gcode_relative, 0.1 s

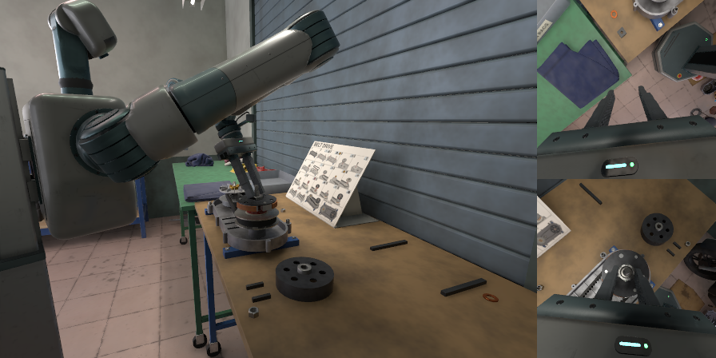R 429 -187 982, 11 -46 -88, -97 -23 0, 38. L 486 380 1065, 0 0 -100, -80 -60 0, 56. Base. Camera -74 -775 1188, 67 71 -21, 73 -69 -1

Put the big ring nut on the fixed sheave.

T1 G91 G1 X0.0 Y0.0 Z0.0 A-0.1 B0.2 C0.0 S52.0
